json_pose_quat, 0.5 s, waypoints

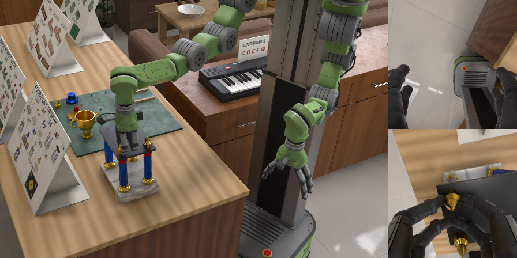R 655 -202 975, 0 0 -100, -52 -85 0, 20, tips 18 -17 146, 18 19 146, -18 6 142, -18 -6 142. L 383 252 908, 0 0 -100, 0 -100 0, 126, tips 18 74 147, 18 -74 147, -18 -74 147, -18 74 147. Base. Camera 1532 731 1956, -65 -49 -58, -63 78 4
{"right": {"position": [0.655, -0.202, 0.975], "rotation": [0.000, 0.963, -0.269, -0.001], "gripper": 0.020, "thumb": [0.018, -0.017, 0.146], "index": [0.018, 0.019, 0.146], "middle": [-0.018, 0.006, 0.142], "ring": [-0.018, -0.006, 0.142]}, "left": {"position": [0.383, 0.252, 0.908], "rotation": [0.000, 1.000, 0.000, -0.001], "gripper": 0.126, "thumb": [0.018, 0.074, 0.147], "index": [0.018, -0.074, 0.147], "middle": [-0.018, -0.074, 0.147], "ring": [-0.018, 0.074, 0.147]}, "base": [0.000, 0.000, 0.000]}

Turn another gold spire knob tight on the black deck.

{"right": {"position": [0.672, -0.194, 0.975], "rotation": [0.001, 0.672, -0.740, 0.002], "gripper": 0.006, "thumb": [0.018, -0.004, 0.141], "index": [0.018, 0.000, 0.139], "middle": [-0.018, -0.001, 0.139], "ring": [-0.018, 0.001, 0.139]}, "left": {"position": [0.384, 0.252, 0.908]}, "base": [-0.001, 0.000, 0.000]}
